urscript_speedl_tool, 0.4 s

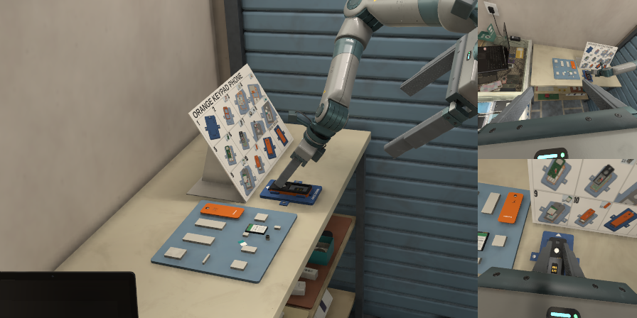R 55 864 1535, -53 82 22, 39 0 92, 29. L 224 397 878, -56 66 50, 36 -34 87, 128. Base. Camera 1757, -4 46 89, 100 8 0

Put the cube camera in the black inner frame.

speedl(in_tool([0.014, -0.137, -0.066, 0.01, -0.02, -0.02]), a=5) # right
rq_move(220) # right
speedl(in_tool([0.000, 0.000, 0.000, 0.00, 0.00, 0.00]), a=5) # left
rq_move(0) # left
set_base([0.000, 0.000, 0.000])
